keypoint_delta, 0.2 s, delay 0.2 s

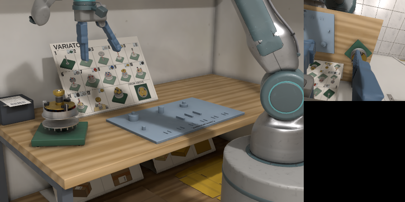R -189 186 1088, 0 100 0, -84 0 -54, 90. Base. Camera 460, 0 28 96, 100 -1 0

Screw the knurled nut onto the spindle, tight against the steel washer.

done
